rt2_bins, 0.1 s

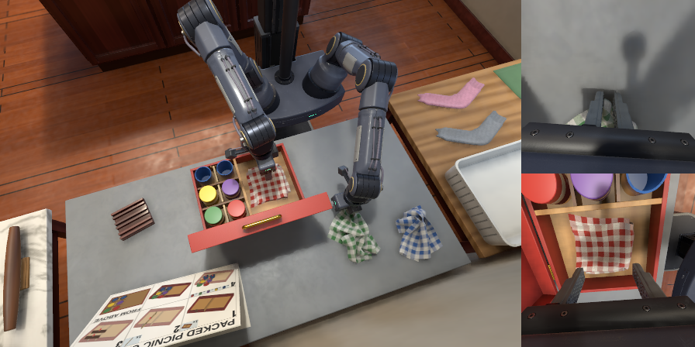R 430 -241 947, 0 7 -100, -100 0 0, 71. L 609 -6 812, 0 0 -100, 5 100 0, 14. Base. Camera 758 -345 1730, -36 10 -93, 30 95 -2

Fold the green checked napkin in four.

0 128 128 128 128 128 128 92 128 128 128 128 128 128 233 128 128 128
